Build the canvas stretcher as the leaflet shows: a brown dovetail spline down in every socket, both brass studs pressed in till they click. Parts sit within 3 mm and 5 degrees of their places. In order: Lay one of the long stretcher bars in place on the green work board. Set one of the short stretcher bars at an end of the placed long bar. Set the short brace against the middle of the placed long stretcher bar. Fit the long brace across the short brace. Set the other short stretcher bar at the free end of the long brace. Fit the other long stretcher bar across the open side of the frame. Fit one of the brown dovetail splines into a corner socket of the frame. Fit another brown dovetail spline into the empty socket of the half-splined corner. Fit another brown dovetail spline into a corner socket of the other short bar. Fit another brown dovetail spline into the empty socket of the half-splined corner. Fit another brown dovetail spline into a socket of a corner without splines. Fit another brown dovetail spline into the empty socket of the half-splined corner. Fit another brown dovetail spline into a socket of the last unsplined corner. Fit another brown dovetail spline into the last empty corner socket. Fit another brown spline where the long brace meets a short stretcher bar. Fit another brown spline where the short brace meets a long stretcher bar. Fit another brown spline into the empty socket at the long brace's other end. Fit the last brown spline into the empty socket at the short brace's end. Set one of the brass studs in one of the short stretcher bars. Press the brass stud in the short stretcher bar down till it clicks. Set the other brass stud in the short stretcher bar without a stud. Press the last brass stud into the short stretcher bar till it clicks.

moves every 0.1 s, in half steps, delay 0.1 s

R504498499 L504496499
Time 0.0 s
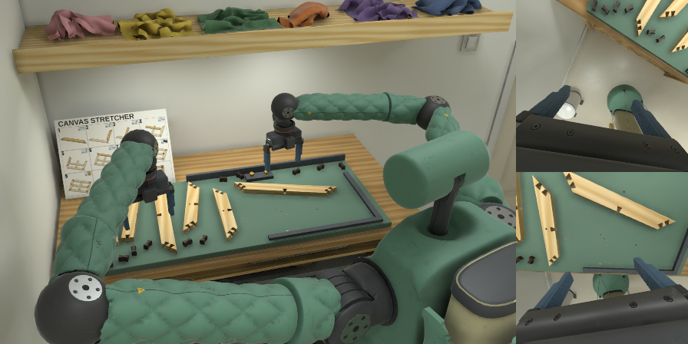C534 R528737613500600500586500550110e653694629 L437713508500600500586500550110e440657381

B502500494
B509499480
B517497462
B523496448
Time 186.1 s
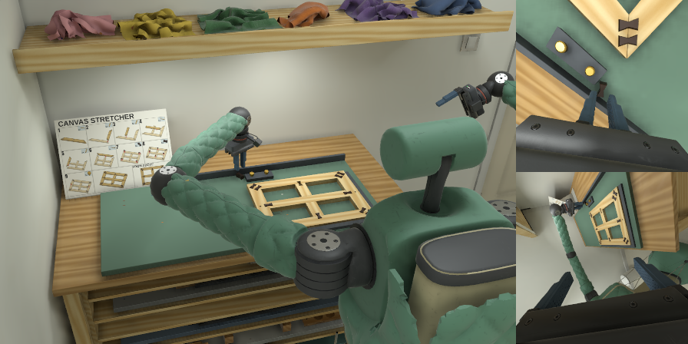C534 R666707644416550481551586503110e785711555 L489779673500600500427500431020e443719554

L500522498
hold
hold
L500496498500500500479
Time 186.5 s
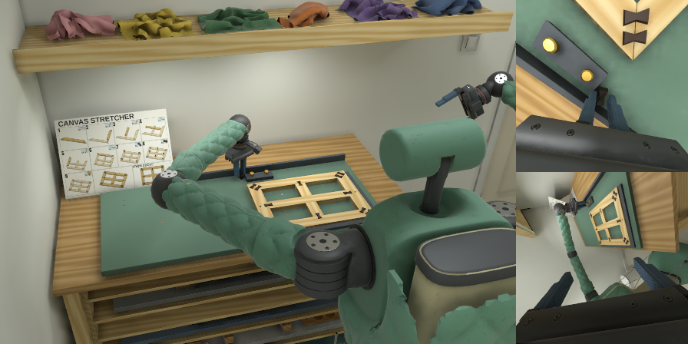C534 R666707644416550481551586503110e785712555 L489786673500600500428500431020e443722554

hold
hold
hold
L497494497
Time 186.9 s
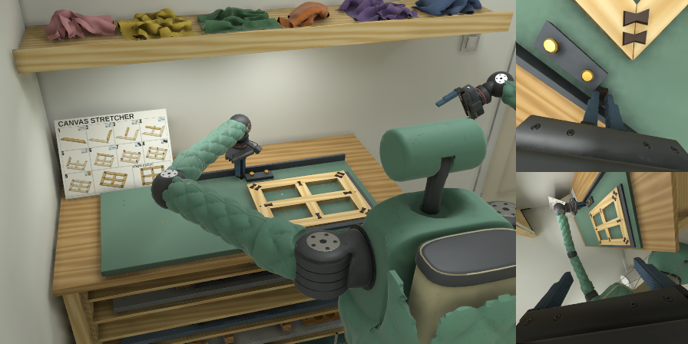C534 R666707644416550481551586503110e785712555 L489786673500600500428500431012e443722554

L499470496
L505442497500502500500
L536434488500510500500
L569444478500518500500e517480521
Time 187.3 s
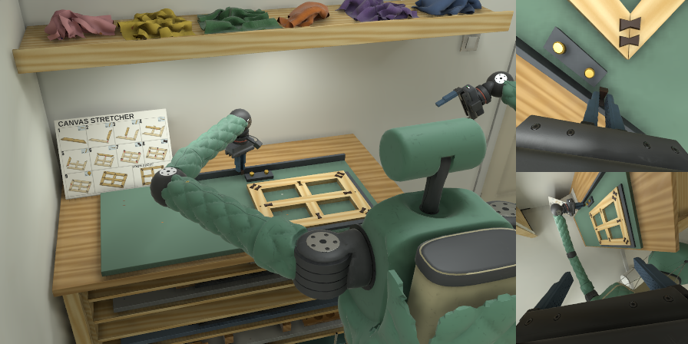C534 R666707644416550481551586503110e785712555 L490778673500600500427500432012e443720554

L594466472500524500500e522486526
L602482471500528498500
L605494468500530498500
L607498467500530498500
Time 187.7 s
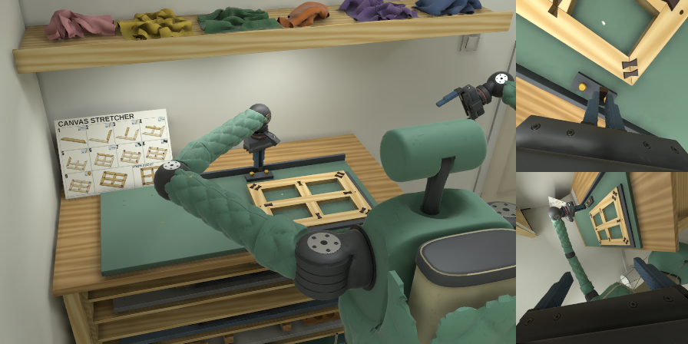C534 R666707644416550481551586503110e785712555 L510772667500600500415500447012e445716557

L607498467500528500500e538502539
L607498467500528500500
L605498468500526500500
L596506470500524498500
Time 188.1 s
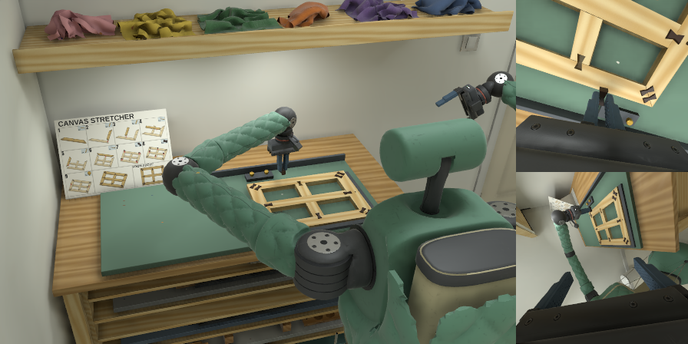C534 R666707644416550481551586503110e785712556 L536772660499600500406499467012e452716564

L575512479500516498500
L548518485
L521512491e520506518
hold
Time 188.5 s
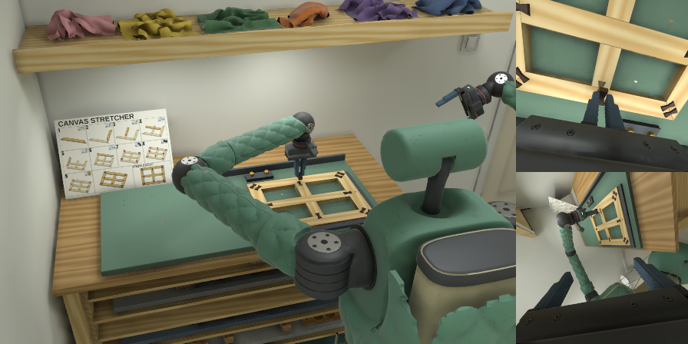C534 R666707644416550481551586503110e785712556 L547776657500600500403500474012e456718568

hold
hold
L499506496
L499518496
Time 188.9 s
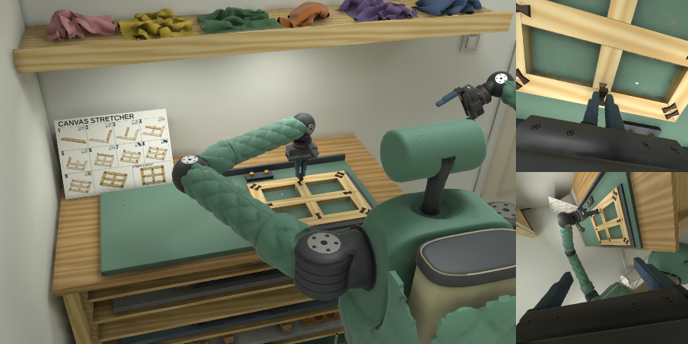C534 R666707644416550481551586503110e785712556 L547776657500600500403500474012e457718568

L499520496
L498516498
L500514498
L500514498
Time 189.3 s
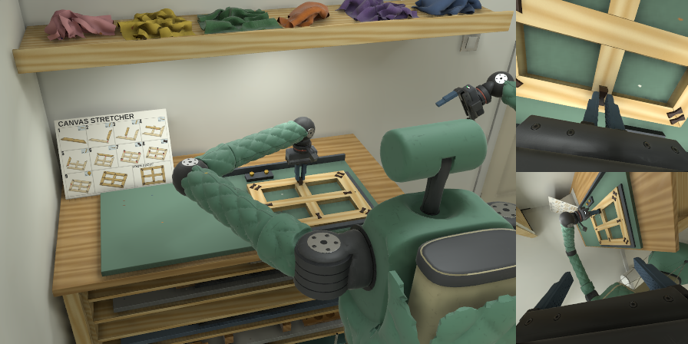C534 R666707644416550481551586503110e785712556 L547780657500600500403500474012e457720568

hold
hold
hold
L499504496
L499510496
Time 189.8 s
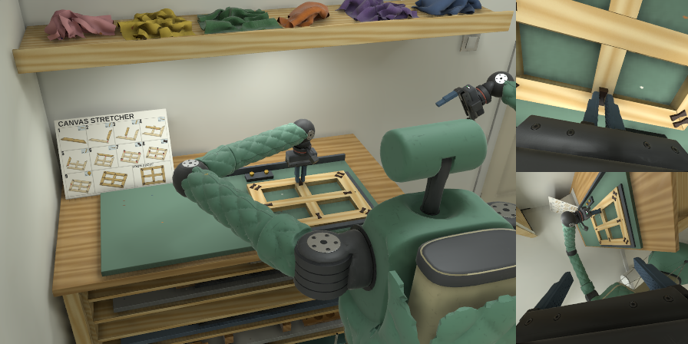C534 R666707644416550481551586503110e785712556 L547782657500600500403500474012e457721568

L498510498
L498502498500500500510
L500498498500500500508
hold
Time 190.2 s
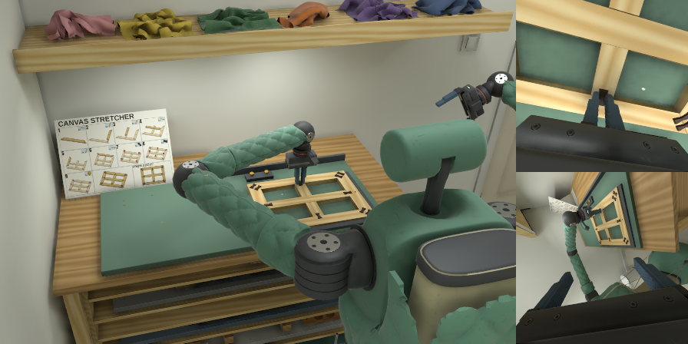C534 R666707644416550481551586503110e785712556 L547784657500600500403500474012e457722568

hold
L497494497
L496472499
L490448502502498500512
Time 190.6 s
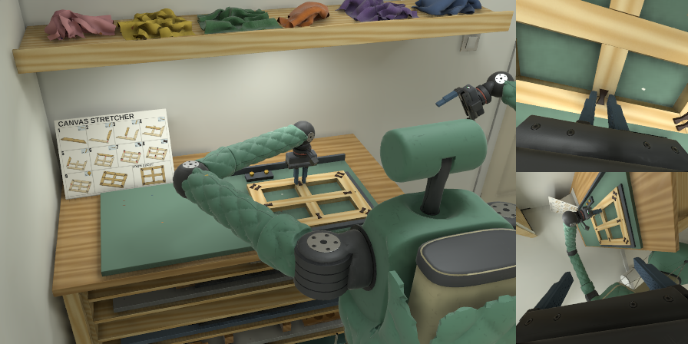C534 R666707644416550481551586503110e785712556 L547784657500600500403500474020e457722568

L465440518502490500500
L436452533500482500500e495478497
L414470546498478500500e495486495
L409486550500478500500e497498497
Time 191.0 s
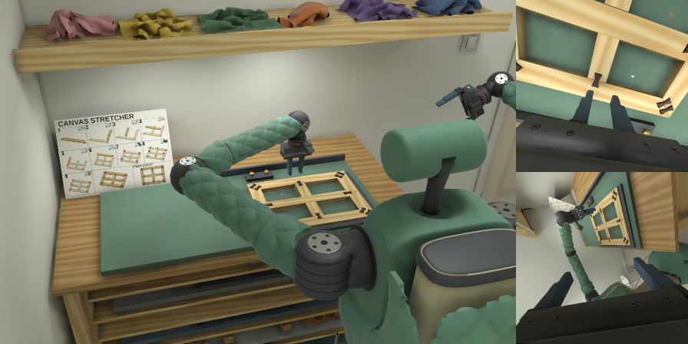C534 R666707644416550481551586503110e785713556 L540774661500600500405500467032e455717566

Re496500509 L407498550500478500500e500502500
L410504547500478500500
L432510536500484502500
L454512525
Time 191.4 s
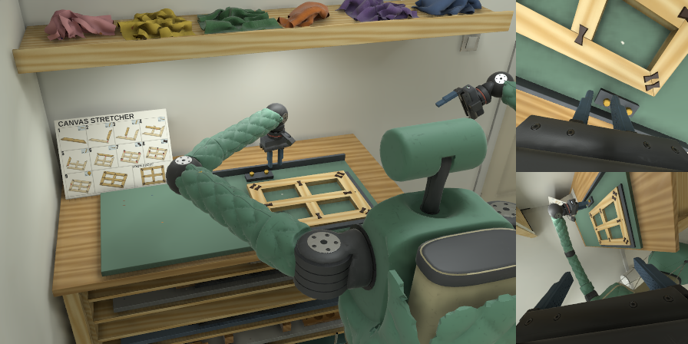C534 R666707644416550481551586503110e785712556 L521773672501600499412500453032e453717565

L476510512
L490502502502500500500
hold
hold
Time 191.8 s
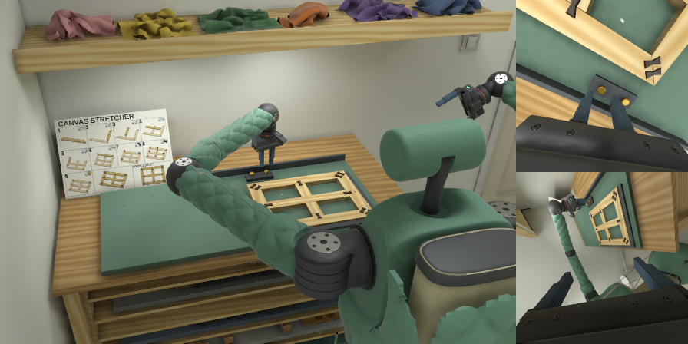C534 R666707644416550481551586503110e785712555 L515775675500600500413500450032e453718564

L500514498
L500532498
L500542498
L500536498
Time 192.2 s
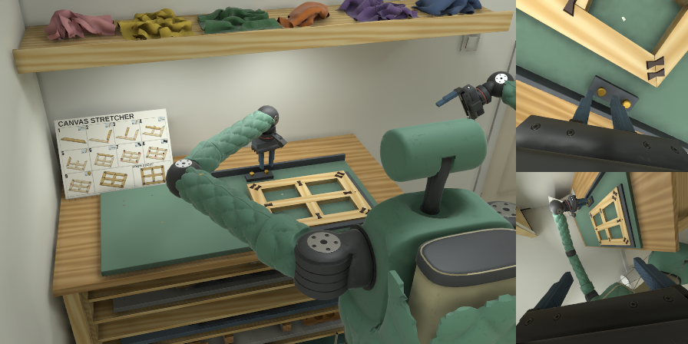C534 R666707644416550481551586503110e785712556 L515780675500600500414500450032e453721564

L499522496
Le510500510
hold
L500494498500500500476
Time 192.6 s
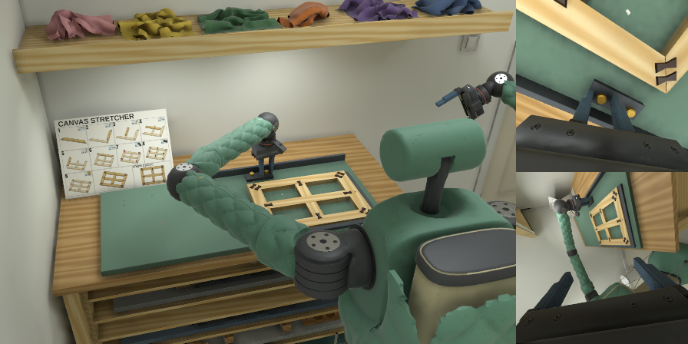C534 R666707644416550481551586503110e785712556 L515785675500600500413500450032e453722564

hold
hold
hold
L497494497
